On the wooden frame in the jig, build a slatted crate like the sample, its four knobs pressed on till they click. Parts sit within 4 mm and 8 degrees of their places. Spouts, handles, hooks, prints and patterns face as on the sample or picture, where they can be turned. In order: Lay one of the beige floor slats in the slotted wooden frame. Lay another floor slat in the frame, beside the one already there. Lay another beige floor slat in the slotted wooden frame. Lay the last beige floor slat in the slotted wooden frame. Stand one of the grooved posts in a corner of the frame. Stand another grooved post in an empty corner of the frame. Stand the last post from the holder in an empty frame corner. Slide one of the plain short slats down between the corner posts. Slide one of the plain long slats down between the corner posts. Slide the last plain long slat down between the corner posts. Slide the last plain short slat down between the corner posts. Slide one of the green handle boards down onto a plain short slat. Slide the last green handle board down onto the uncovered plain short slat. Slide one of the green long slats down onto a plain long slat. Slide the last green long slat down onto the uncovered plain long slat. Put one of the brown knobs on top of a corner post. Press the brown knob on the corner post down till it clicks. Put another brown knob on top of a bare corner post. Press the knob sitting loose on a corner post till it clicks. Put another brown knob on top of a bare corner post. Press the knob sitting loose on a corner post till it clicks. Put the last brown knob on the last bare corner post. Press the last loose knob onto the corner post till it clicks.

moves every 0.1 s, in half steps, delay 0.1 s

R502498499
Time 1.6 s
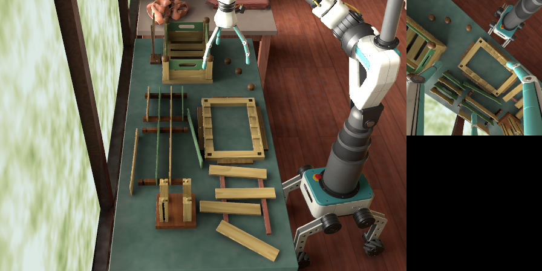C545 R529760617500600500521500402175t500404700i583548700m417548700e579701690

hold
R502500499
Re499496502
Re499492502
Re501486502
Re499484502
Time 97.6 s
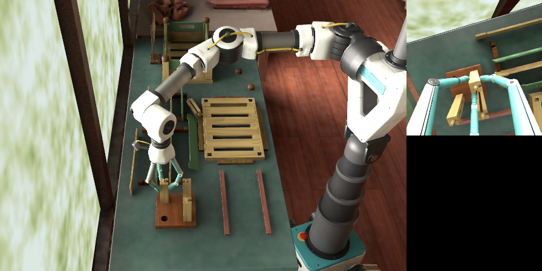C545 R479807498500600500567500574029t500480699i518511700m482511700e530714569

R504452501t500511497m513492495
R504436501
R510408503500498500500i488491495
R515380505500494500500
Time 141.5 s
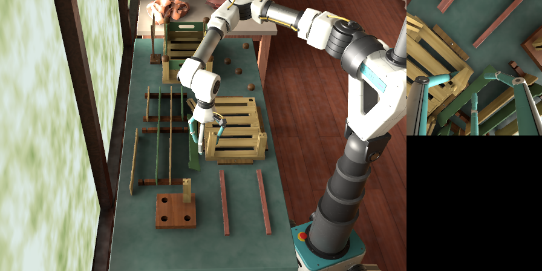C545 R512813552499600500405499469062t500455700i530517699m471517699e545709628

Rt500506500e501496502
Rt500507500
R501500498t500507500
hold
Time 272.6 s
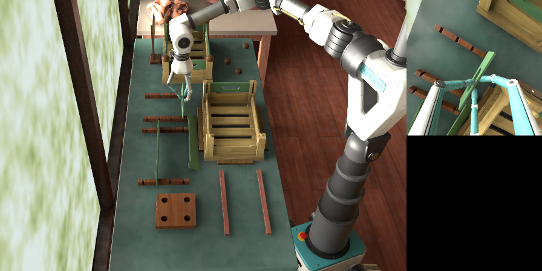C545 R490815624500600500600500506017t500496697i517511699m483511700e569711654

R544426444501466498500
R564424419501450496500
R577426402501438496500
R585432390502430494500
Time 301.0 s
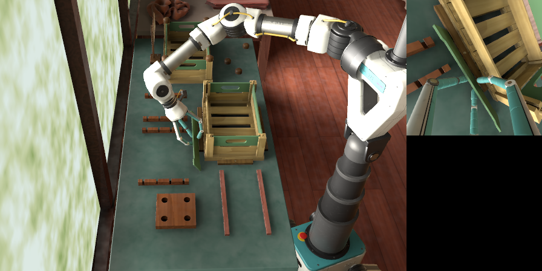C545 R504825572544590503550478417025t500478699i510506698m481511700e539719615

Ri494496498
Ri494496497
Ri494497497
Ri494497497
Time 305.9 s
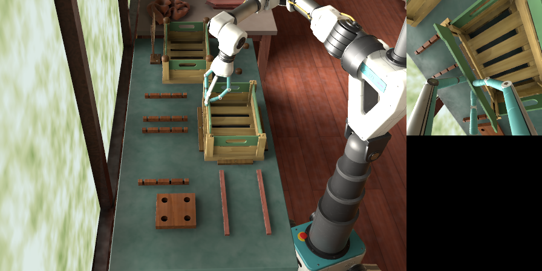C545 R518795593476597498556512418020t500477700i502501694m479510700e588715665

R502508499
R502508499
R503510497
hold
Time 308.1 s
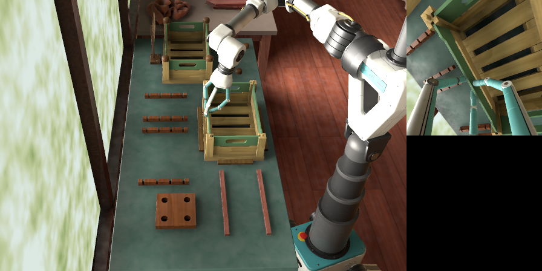C545 R518808593475597497556512418020t500477700i503502695m479510700e586714664

hold
Rm499501500
Rt500501500m501500500
Rt500502500m502499500
R502492499t500497500i508504501m498502500
R504482499t500494500i518510503m495504500
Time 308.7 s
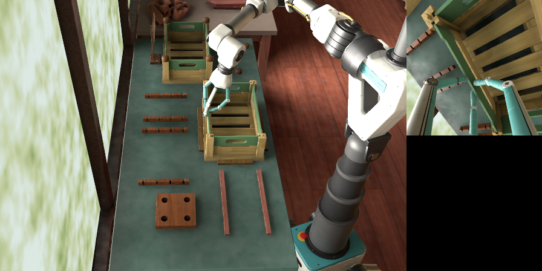C545 R517808593475597497556512418024t500476700i505503695m478511700e586714664

R504466499i518510504m496504500
R504452499i513508503
R507440519501496498500i507504502m500501499
R512436552501490496500e566526524
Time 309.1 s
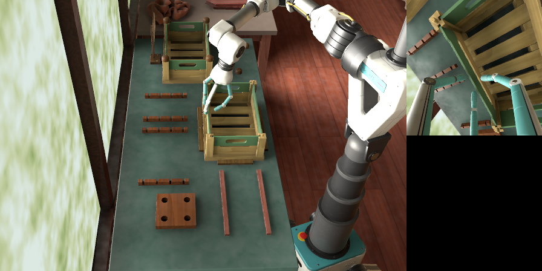C545 R518802593475597497556512418045t500470700i523514699m474515700e587714664

R519438591502484494500e597546531
R525448624502478492500
R529462642502474492500
R528472650503472490500
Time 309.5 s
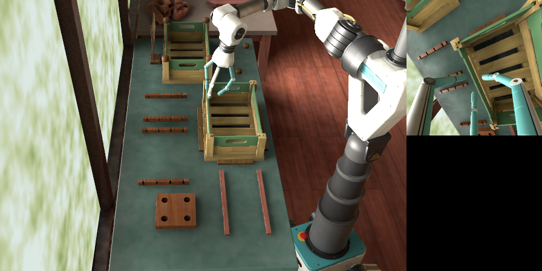C545 R521792611480598495566510425047t500470700i525515699m474515699e605722670

R530478651503472490500e597530512
R530480653503470490500e577524506
R531484653505470491500e564522502
R531486653505470491500e552514501
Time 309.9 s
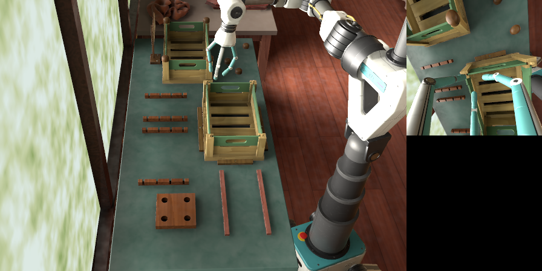C545 R526789637486599493578507437047t500470700i525515699m474515699e620727671

R530490651507472492500e535504500
R530492651507472492500e525496501
R530500651507472492500e518494501
R528506650507472492500e510494501
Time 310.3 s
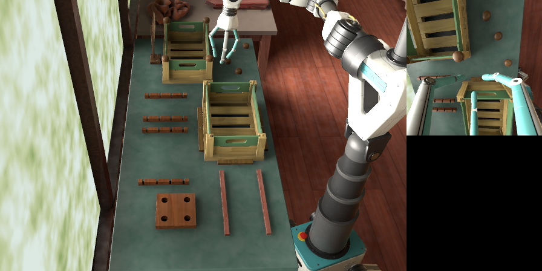C545 R531788663492599494587504451047t500470700i525515699m474515699e626727671

R528516650509472492500e498492501
R527528648508472494500e491490502
R527544642508472494500e483494501
R527562633508474494500
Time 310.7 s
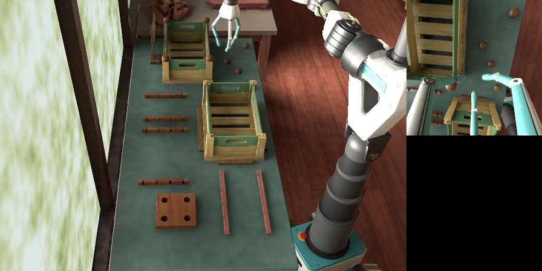C545 R536793688497600496594502466047t500470700i525515699m474515699e626726672

R524584616508476494500
R520600594507482496500e470510497
R514606567507486498500e466518496
R510598543e473526494
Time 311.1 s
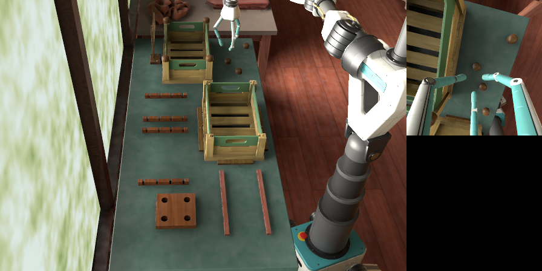C545 R539806705500600498597499476047t500470700i525515699m474515699e623726672

R506580521
R504558507502498501500
R502536501
hold
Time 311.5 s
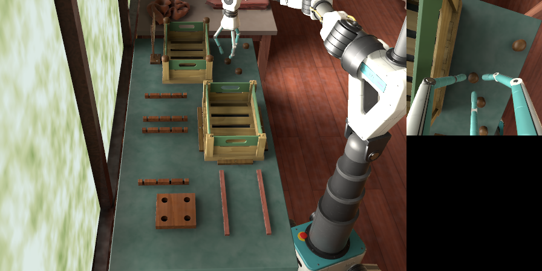C545 R540821710501600500598499479047t500470700i525515699m474515699e620729671

hold
hold
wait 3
R502498494
hold
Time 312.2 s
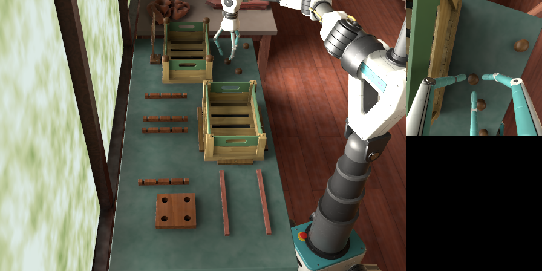C545 R540822710500600500598500479047t500470700i525515699m474515699e620730671

hold
R501496496
hold
R501496496
hold
R502498494
R502502492
R502510492
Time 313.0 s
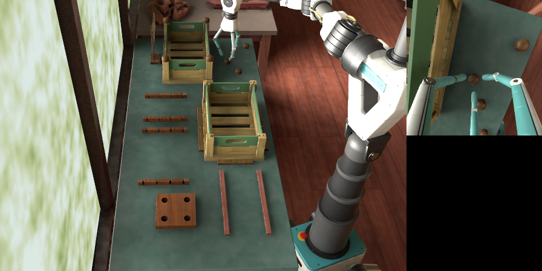C545 R540822709500600500598500479047t500470700i525515699m474515699e620730671

R504520495
R502526494
R501530496
R501524496
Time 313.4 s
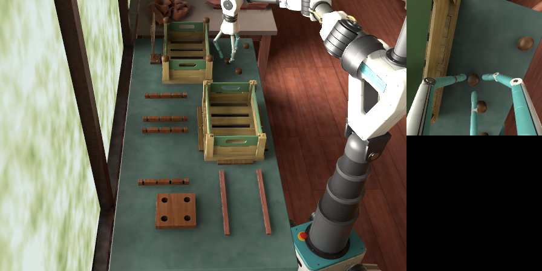C545 R540825709501600500598500479047t500470700i525515699m474515699e619730671

R503518497
hold
R503502497
hold
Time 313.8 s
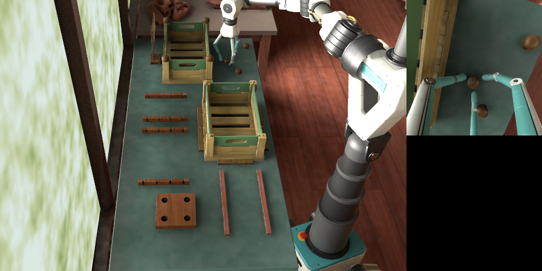C545 R540829709500600500598500479047t500470700i525515699m474515699e618731670

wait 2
Rt500505500i496498500m504498500
hold
Rt500505500i496498500m504498500
Rt500505500i496497500m504498500
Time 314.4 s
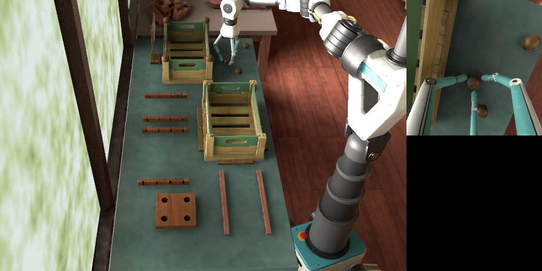C545 R540829709500600500598500479039t500475700i522513699m477513699e618731670

Rt500505500m504498500
Rt500505500i496498500m503498500
Rt500505500i496498500m503498500
Rt500502499i498498499
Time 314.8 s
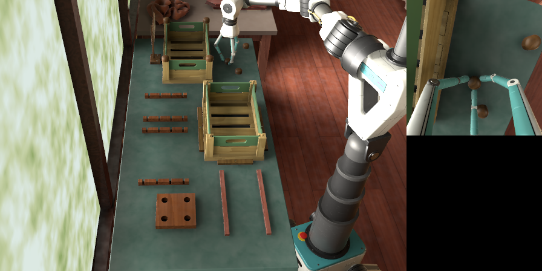C545 R540829709500600500598500479031t500479700i519511699m480512699e618731670

Rt500506498i493495498m508495498
Rt500508497i490493496m511493496
hold
hold
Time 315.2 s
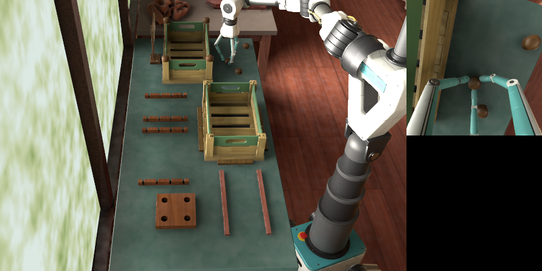C545 R540829709500600500598500479028t500481699i518510699m481511699e618731670

R503486497i490495497
R504470495e498500499
R502446494e502494501
R501422490e503488503
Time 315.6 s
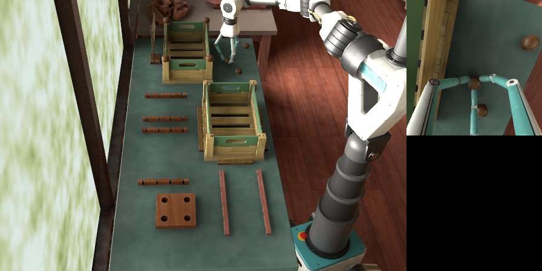C545 R540827709500600500598500479028t500481699i518510699m481511699e620731671

R496394480500496500500e505474506
R493374469500494500500e507470506
R485366445500490500500e505468506
R480370427500486500500e494474505
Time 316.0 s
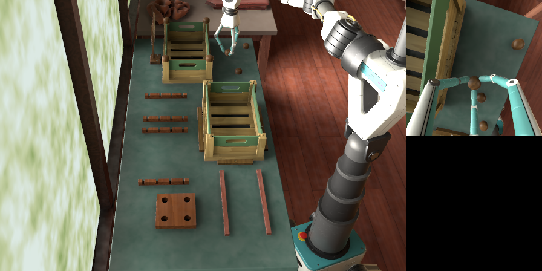C545 R539812707500600500598500481028t500481699i518510699m481511699e622727671

R470386403501482498500e487478502
R463404387501478498500e477480501
R459428371499476498500e465486500
R456448362498474499500e461488499
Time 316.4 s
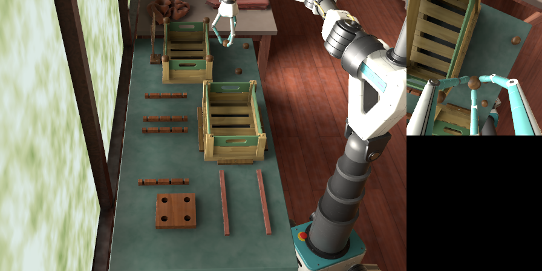C545 R535793693500600501599500490028t500481699i518510699m481511699e623724672

R456468355498472499500e451488498
R452482352498470499500e443488495
R455492351498470499500e437486494
R453496350498472499500e429482491
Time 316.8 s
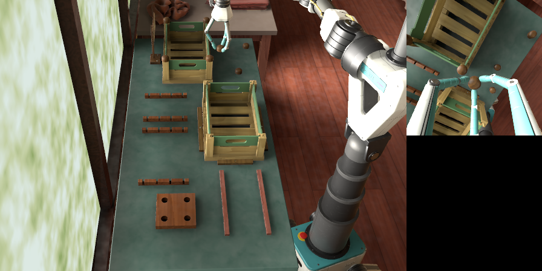C545 R526786666500600501600500508028t500481699i518510699m481511699e614721671

R457500356500474500500e428478489
R458504367500474500500e429478487
R465510385498478499500e436482485
R472516406498482499500
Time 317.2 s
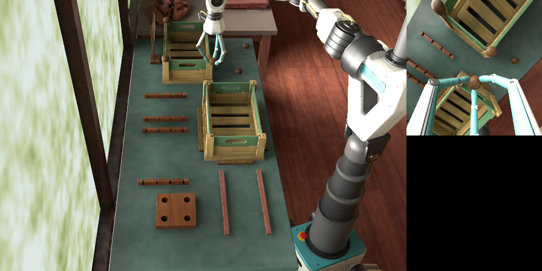C545 R519786646500600501598499522028t500481699i518510699m481511699e605718670

R482520434498488501500
R491520460499492502500
R499516481
hold
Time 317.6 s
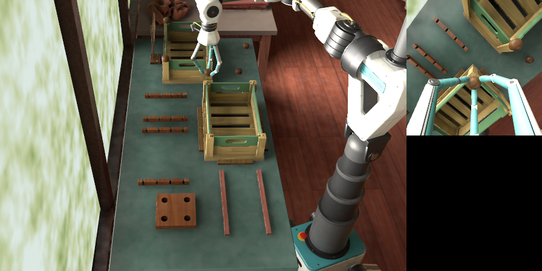C545 R515790632500600501595499530028t500481699i518510699m481511699e596716668

hold
hold
R502496499
Rt500507498m511495497
hold
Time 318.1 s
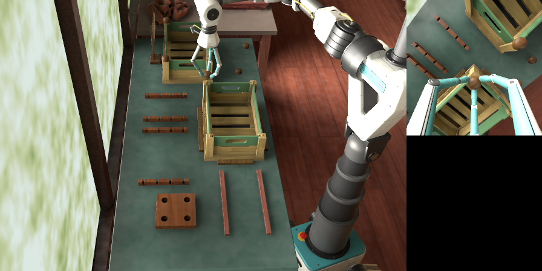C545 R515791632500600501595500531028t500481699i518510699m481511699e596716668

hold
R502496501
hold
hold
R504496499
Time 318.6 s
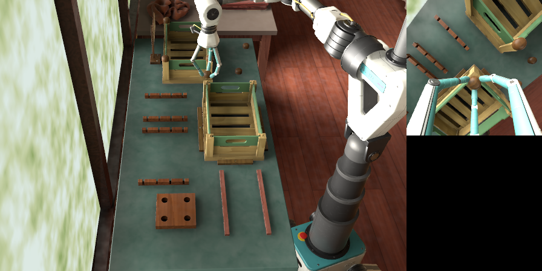C545 R515791632500600501595500531028t500481699i518510699m482512699e596716668

hold
hold
hold
R502510499
R502524499
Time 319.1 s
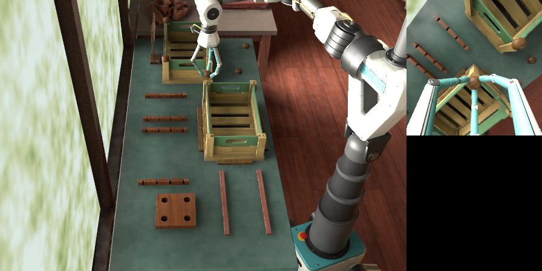C545 R515791632500600501595500531028t500481699i518510699m482512699e597716668

R504532499
R503530497i490495497m510493496
R505524497
R503516497
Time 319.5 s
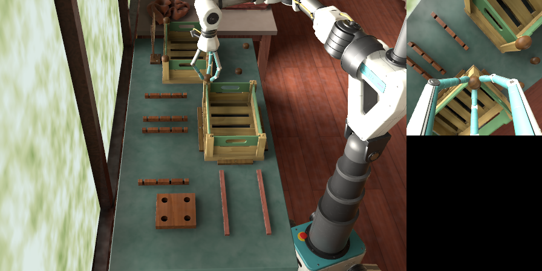C545 R515796632500600501595500531028t500481699i518510699m482511699e596716668

R502508499
R502502499
hold
hold
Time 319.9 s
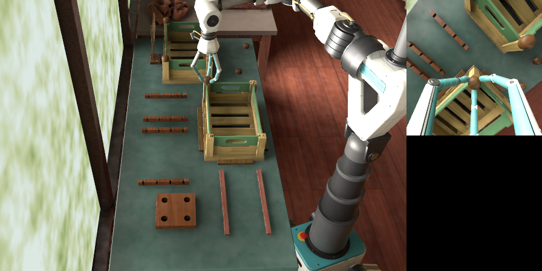C545 R515798632500600501595500531028t500481699i518510699m481511699e596716668

Rt500510497i485493495m515492495
R504500499t500522492i471485488m529484488
Rt500535485i457476477m543476477
R502502499t500536485i455475475m546474475
R502506499t500534486
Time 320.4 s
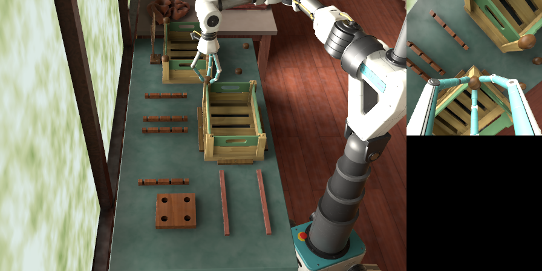C545 R515798632500600501595500531026t500483698i517510699m482512699e596716668

R502510499m545472474
R502514499i455474474
R504518501
R506524502
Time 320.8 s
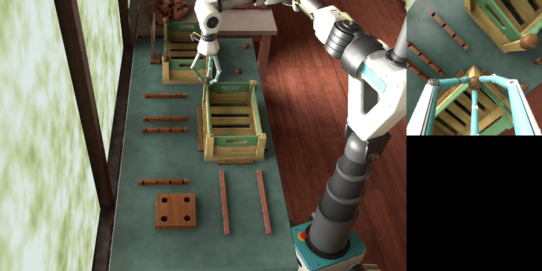C545 R515800632500600501595500531023t500484698i516507698m483512698e596716668

R503526503i456480477m544473476
R505522504t500531487i453486477m543471476
Rt500532486i454486478m539469478
hold
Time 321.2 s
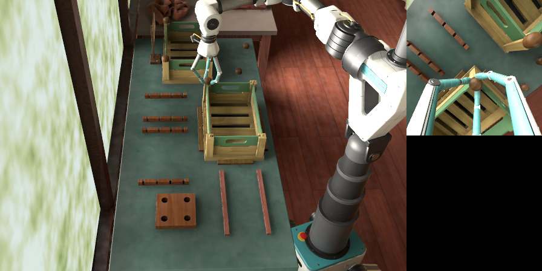C545 R515801632499600500595500531023t500486697i519498697m488516696e596716667

hold
R505508504500500500500t500516494i476493491m519483492
R504498499t500500501i500502501m498498501
R504492495t500499500i502504502m497497500
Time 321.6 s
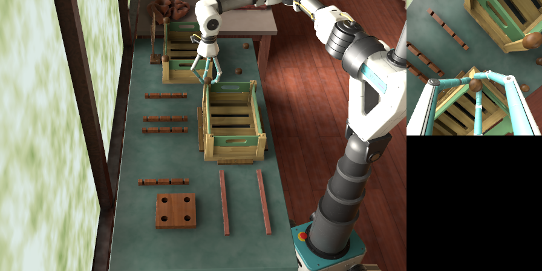C545 R515802632499600500595501530025t500484697i518494695m491520696e596716668

R504492495t500499500i503505502m496498500
Rt500499499i502504500
Rt500499500i502503500m498499500
Rt500492501i505509501m491499501
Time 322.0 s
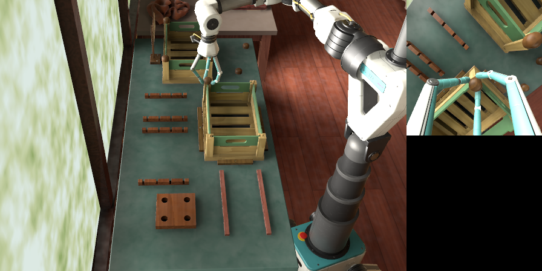C545 R515801632500600500595500531030t500482697i522499697m486519697e596716668

Rt500490502i503511502m488498502
Ri502511502m491498502
Rt500496501i500507501m497498501
R502492499i500504501m500498501
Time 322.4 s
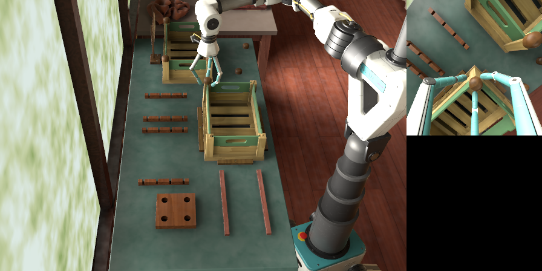C545 R515801631500600500595500531044t500473699i525511699m475516699e596716668

R504482499t500499501
R504468499m500499501
R504456501i500501500
R502454501
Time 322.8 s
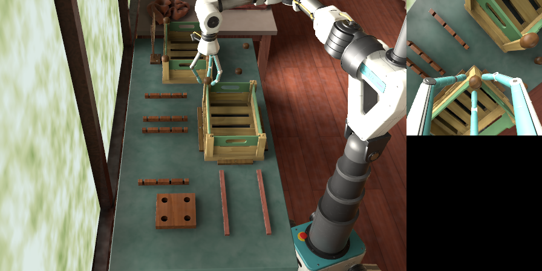C545 R515798632500600500595500531045t500471700i525514700m475515700e596716668

R504462501
R502474499e501506498
hold
hold
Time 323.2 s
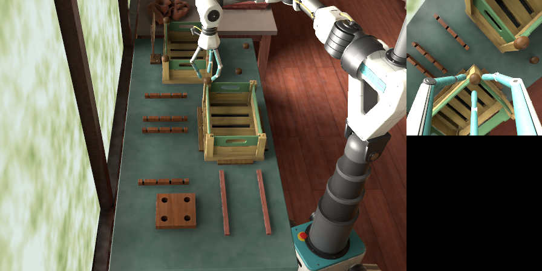C545 R515793632500600500595500531045t500471700i525514700m475515700e597716668

hold
hold
R506498500t500503500i498499500m503498500
R508498502499500502500t500505500i496497500m505497500
Rt500505500
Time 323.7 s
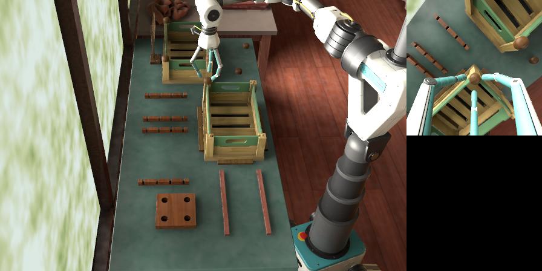C545 R515792632500600500595500531042t500473700i524514700m477514700e597716668

R506498500t500505500i496498500m505497500
Rt500505500i496498500m505497500
R503500497t500505500i496498500
Rt500505500i496498500m505497500
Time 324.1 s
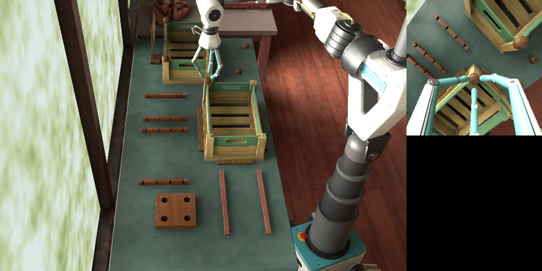C545 R515793632499600500595501531027t500481700i518510699m484510700e598717668

R504500499t500505500i496498500m504497500
Rt500505500i496498500m505497500
R504500499t500505500i496498500m505497500
R502500499t500505500i496498500m505497500
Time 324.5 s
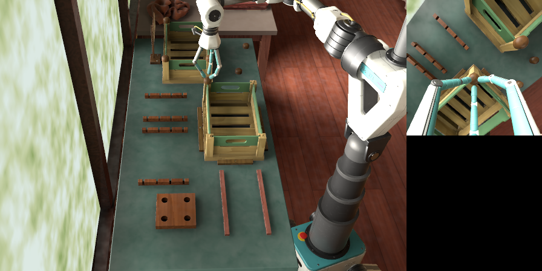C545 R516793632499600500595501531015t500487700i514508699m489506700e598717668

Rt500505500i496498500m505497500
R502500499t500505500i496497500m505497500
Rt500505500i496497500m505497500
Rt500505500i496497500m504498500
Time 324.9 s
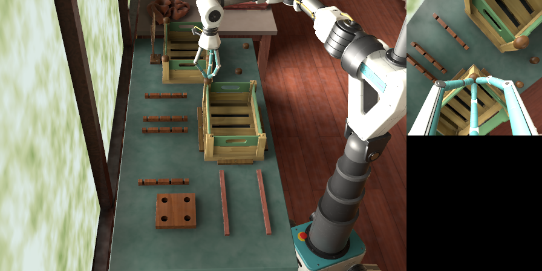C545 R516794632499600500595501531003t500493700i509505699m495503700e598717668

R502500499t500505500i496498500
R502502499i495498500
R502504499t500503499i498499500
R502506499t500507497i494496497m508494496
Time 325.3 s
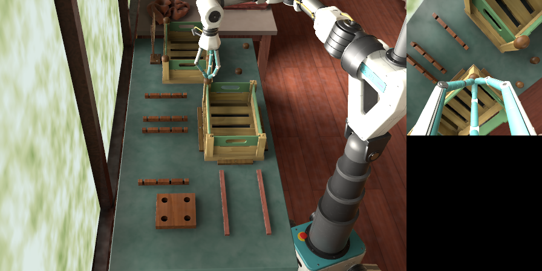C545 R516794632499600500595501531000t500495701i506504700m495504701e598716668

R504508499t500506498m507495497
R504512501t500507497i494496497m508494496
R503516503t500515494i483490492m519488491
R503520503t500525488i471483484m530481483
